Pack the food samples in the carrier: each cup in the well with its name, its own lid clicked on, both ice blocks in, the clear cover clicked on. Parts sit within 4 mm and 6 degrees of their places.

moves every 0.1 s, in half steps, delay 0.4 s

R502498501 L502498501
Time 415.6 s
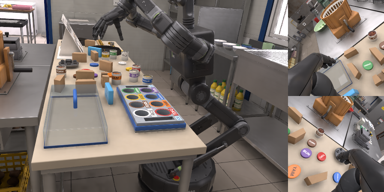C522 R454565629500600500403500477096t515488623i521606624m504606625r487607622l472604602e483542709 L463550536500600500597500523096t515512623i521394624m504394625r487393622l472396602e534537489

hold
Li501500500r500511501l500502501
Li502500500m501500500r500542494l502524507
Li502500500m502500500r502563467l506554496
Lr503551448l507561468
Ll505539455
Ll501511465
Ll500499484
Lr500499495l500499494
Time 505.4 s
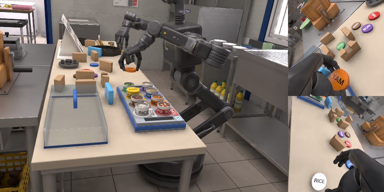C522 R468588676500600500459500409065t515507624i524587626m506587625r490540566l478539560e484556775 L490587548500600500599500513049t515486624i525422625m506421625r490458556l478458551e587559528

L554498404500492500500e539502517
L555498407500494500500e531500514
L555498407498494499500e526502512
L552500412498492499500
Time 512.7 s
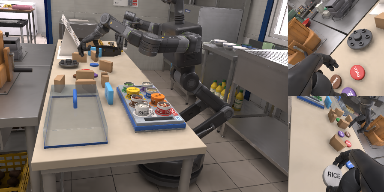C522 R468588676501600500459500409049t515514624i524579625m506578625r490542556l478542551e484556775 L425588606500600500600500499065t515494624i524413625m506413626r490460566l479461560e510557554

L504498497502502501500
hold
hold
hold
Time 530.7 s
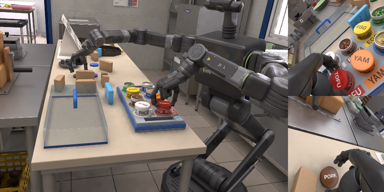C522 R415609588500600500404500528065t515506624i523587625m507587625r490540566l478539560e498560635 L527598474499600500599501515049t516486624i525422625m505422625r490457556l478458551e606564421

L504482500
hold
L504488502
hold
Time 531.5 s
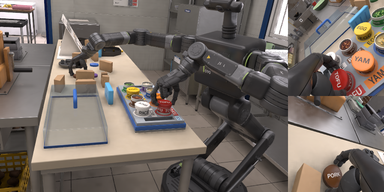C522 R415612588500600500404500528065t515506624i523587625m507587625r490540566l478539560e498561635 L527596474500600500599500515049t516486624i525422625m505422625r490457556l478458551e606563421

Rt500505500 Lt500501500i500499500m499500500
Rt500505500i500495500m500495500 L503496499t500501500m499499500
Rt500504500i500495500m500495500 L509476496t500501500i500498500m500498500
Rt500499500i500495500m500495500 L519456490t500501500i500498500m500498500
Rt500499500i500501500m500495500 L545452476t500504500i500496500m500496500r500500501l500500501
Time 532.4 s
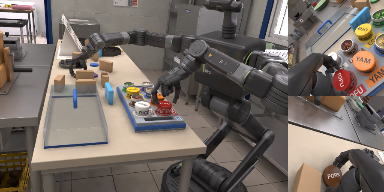C522 R415613588500600500404500528054t515511624i524580625m507580625r490540566l478539560e498561635 L528593473500600500599500515054t516489624i525420625m505419626r490457556l478458551e607561421

R502494501t503540488i498477496m500479494r500500497l501500497 L546498475t500499500r500500502l500500502e560496498
R500472500l501500498 L523498487r500500502
R500444500r500500497l500500498 L509498496t500499500l500500502
R504416497 Lr500500502
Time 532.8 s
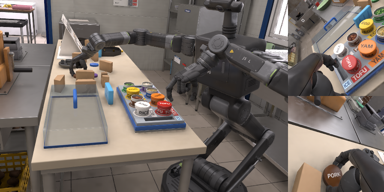C522 R415613587500600500404500528050t515514624i524579625m506579625r490540564l479539558e498561635 L543587465500600500599501515067t515495624i524413625m505413626r490460561l479461555e626559417

R511402492500498500500i497478495r500501497l500500498e499472497 Lr500500502l500500502
R529406468500490500500
R549424443500484500500r500501498l500501498
R565456426502480501500 Ll501500501
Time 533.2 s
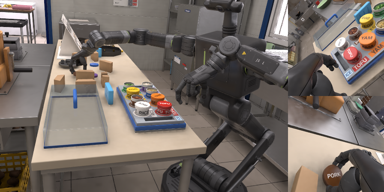C522 R415607588500600500404500528049t515514625i524579626m506578625r490540560l479539555e498560635 L549587461500600500599500515066t515494624i524413625m506413626r490460564l478461557e634559417

R573476417500480500500
R574492415501480498500m500480494r499501499l500501499
R577496412501480498500e488494480
R576498414500480500500e487490477
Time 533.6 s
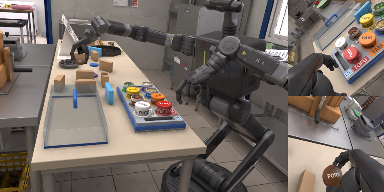C522 R420590582500600500403500522049t515514625i524579626m506578625r490541558l479540553e497555634 L549587461500600500599500515066t515494624i524413625m506413626r490460566l478461559e634559417

R575498416498480499500r500502499e486490472
R575498416499480497500e482492463
R576498414499480497500e480490457
R575498411500480500500
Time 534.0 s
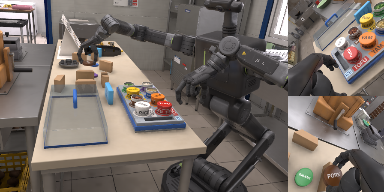C522 R435587564500600501400500508049t515514625i524579626m506578625r490542556l478541551e496555631 L549587461500600500599500515066t515494624i524413625m506413626r490460566l479461559e634559417

R575498413500480500500
R576498414500480500500
R575498416498480499500
R576496414498480499500e483488431
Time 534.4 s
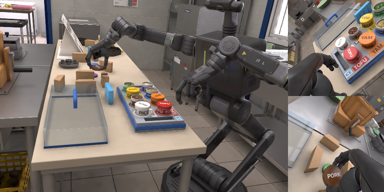C522 R451587546500600500400500494049t515514625i524579626m506578625r490543556l478541551e492552624 L549587461500600500599500515066t515494624i524413625m506413626r490460566l479461559e634559417

R576498414500480500500e486482422
R574498415500480500500e489484419
R573498417500480500500
R574496415498480499500
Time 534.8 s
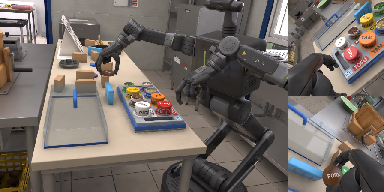C522 R466587528500600500402500479049t515514625i524579626m506578625r490543556l478541551e488551611 L549587461500600500599500515066t515494624i524413625m506413626r490460566l479461559e634559417

R575498416498480499500
R572500418500480500500e507492413
R564502428500482500500e510490423
R550506445498486499500
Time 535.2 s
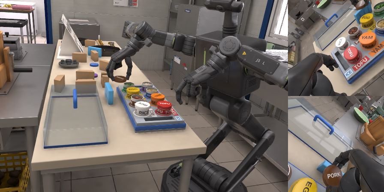C522 R481587509500600500406500465049t515514625i524579626m506578625r490543556l478541551e485548595 L549587461500600500599500515066t515494624i524413625m506413626r490460566l479461559e634559417

R532510465498490499500
R516506484
hold
hold
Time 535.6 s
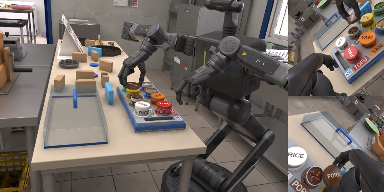C522 R496588492500600501412500453049t515514625i524579626m506578625r490543556l478541551e486547577 L549588461500600500599500515066t515494624i524413625m506413626r490460566l479461559e634559417

hold
hold
hold
R499500506 L498498504
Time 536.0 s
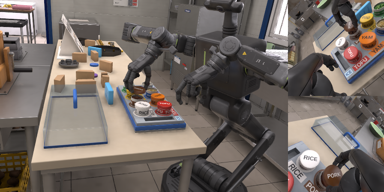C522 R500589487500600500414500449049t515514625i524579626m506578625r490543556l478541551e487547572 L549587461500600500599500515066t515494624i524413625m506413626r490460566l479461559e634559417

hold
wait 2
R502512501
R502526501
R502534501
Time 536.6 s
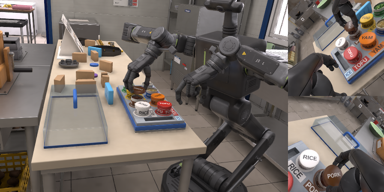C522 R500589488500600500414500449049t515514625i524579626m506578625r490543556l478541551e487548572 L549588461500600500599500515066t515494624i524413625m506413626r490460566l479461559e633559417

R499534502 L501498503
R501530503
R501522503
R501518503
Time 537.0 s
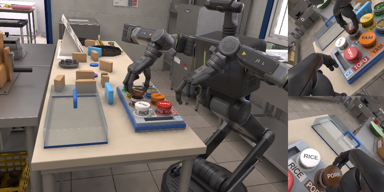C522 R500592487500600500414500449049t515514625i524579626m506578625r490543556l478541551e487549572 L549588461500600500599500515066t515494624i524413625m506413626r490460566l479461559e633559417

R501522503
hold
R501516503
R501500503
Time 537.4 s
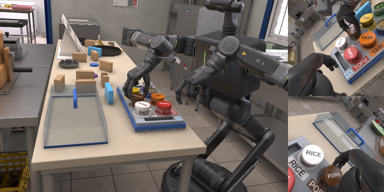C522 R500598487500600499414499449049t515514624i524578625m506578625r490543556l478541551e487552572 L549587461500600500599500515066t515494624i524413625m506413626r490460566l479461559e633559417

R501484503e502484501
R501482503
hold
hold
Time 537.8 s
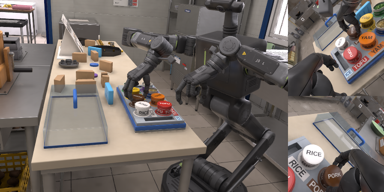C522 R500598487500600499414499449049t514513624i524578625m506578625r490543556l478541551e486553572 L549588461500600500599500515066t515494624i524413625m506413626r490460566l479461559e633559417

hold
hold
R501502503t502522497i499489499m500490498
R501506503t501500500i500499500m500499500
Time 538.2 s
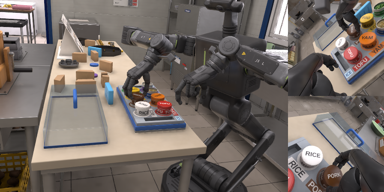C522 R500596487500600500414500449049t514513624i524578625m506578625r490543556l478541551e487551572 L549588461500600500599500515066t515494624i524413625m506413626r490460566l479461559e633559417

R501506503t500499500i500501500m500501500
R500498504t500499500i500501500m500502500 L496498503
R495476509t500499500i500502500m500502500 L476498510
R485454519t500498500i500503500m500502500 L451498519
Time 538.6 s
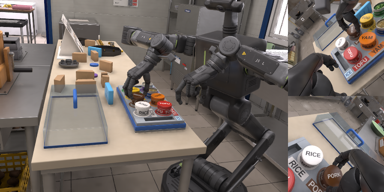C522 R500597487500600500414500449050t515513625i524578626m506578625r490543556l478541551e487551572 L549588461500600500599500515066t515494624i524413625m506413626r490460566l479461559e633559417

R464450542t500493500i499508500m500508500r500498504l500500502 L424498527500498500500
R442460564500498500500t500495500m500507500r500499503l500499503 L404498530
R429478580t500498500i500503500m500504500r500498507l501498506e492498598 L395498534
R426490585r500500504e497504606 L394498536
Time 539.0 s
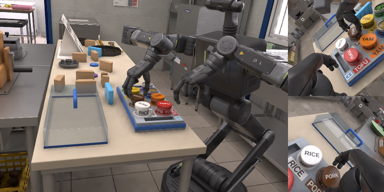C522 R499594488500600500414500449055t515510625i524580626m506580625r490543556l478541551e487551573 L546588462500600500599500515066t515494624i524413625m506413626r490460566l479461559e631559417

R426496585r500500504l500500503e504512602 L394498536499498502500
R426496585500498500500t500501500r500500502l500500502e510516599 L392496535
R427498583r500500502e515518594 L395498534499498502500
R425498584e519514586 L394498531499498502500
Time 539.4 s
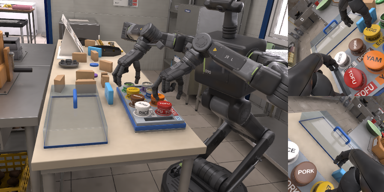C522 R487588502500600500414500448066t515505625i524587626m506587625r490541561l478540556e485549588 L526588468501600500599499515066t515494624i524413625m506413626r490460566l479461559e610559420

R426498583r500499501l501500501e522512576 L394496531
R428498582500498500500r500499501e525510571 L394498531
R428496582 L394498531501498503500
R425496584r500500501 L394498531
